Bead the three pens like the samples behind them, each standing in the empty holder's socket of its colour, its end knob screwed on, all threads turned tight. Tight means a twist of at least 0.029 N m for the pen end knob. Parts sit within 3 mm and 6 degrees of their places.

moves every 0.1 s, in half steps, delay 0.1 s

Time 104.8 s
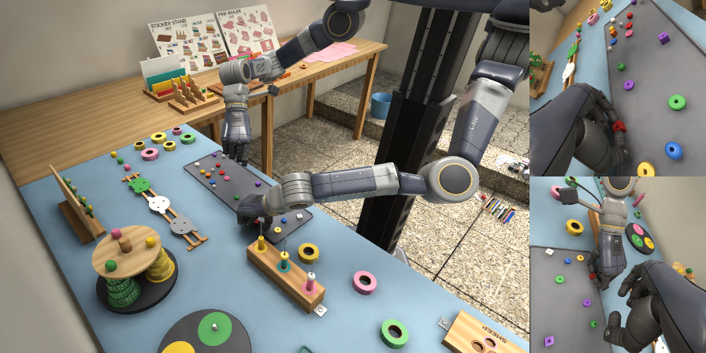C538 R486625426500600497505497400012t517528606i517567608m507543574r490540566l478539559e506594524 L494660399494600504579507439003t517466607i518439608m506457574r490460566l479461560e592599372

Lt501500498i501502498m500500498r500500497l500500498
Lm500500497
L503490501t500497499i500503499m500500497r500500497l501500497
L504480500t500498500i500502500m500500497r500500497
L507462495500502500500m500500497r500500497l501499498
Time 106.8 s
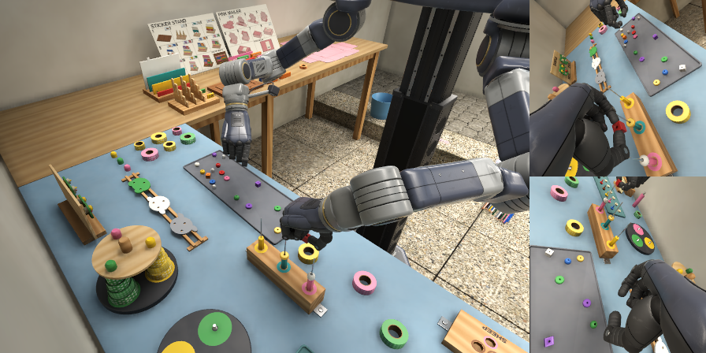C538 R486625426500600497505497400012t517528606i517567608m507543574r490540566l478539559e506593524 L520620346498600502570503428003t517466606i518441608m507456567r490459559l479459554e608581349

L508498477
hold
hold
L501500502500500500500
hold
L503502503
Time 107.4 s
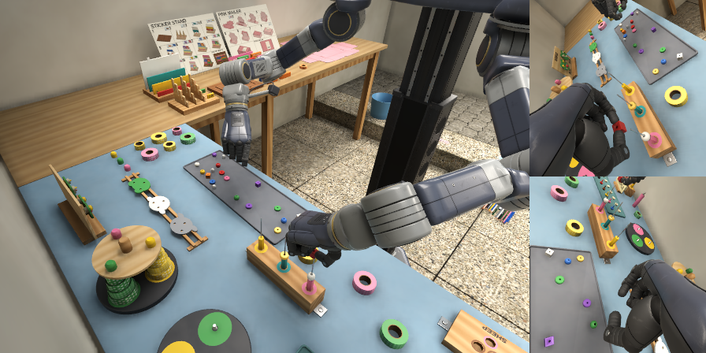C538 R486625426500600497505497400012t517528606i517567608m507543574r490540566l478539559e506593524 L521620342498600502569503427003t517466606i518441608m507456567r490459559l479459554e607580349

L508506508
L508510510
L507510506
L503508503
L503508501
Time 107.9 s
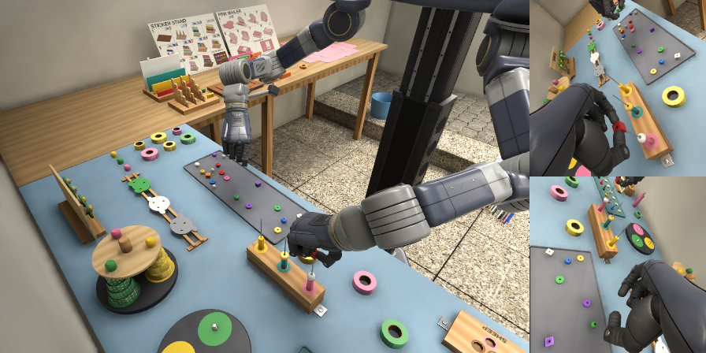C538 R486625426500600497505497400012t517528606i517567608m507543574r490540566l478539559e506593524 L522623343498600502569503427003t517466606i518441608m507456567r490459559l479459554e609582349

L503506501
L503506501
L503512501
L503522501
L503534501
